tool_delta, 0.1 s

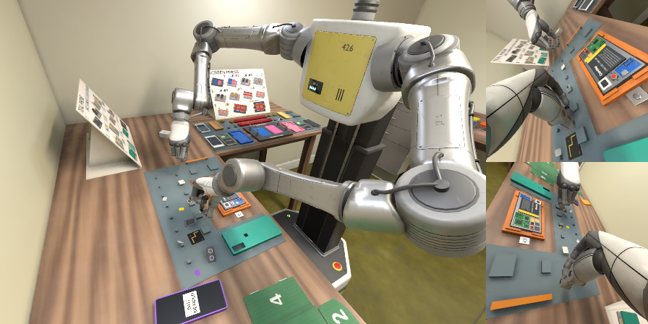R -195 476 735, 0 100 0, 0 0 -100, 0, tips 19 44 122, 20 57 123, 7 47 73, -11 45 65. L -85 490 483, -27 96 -11, 58 7 -81, 0, tips 18 -38 123, 19 -63 124, 7 -47 74, -11 -45 66. Base. Camera 528, 4 54 84, 100 -7 0

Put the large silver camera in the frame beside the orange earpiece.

R500500500t500502499i500498499m500500500r500500500 L534454492498517499499t501497499i500504499m500500500r500500500 B500500500
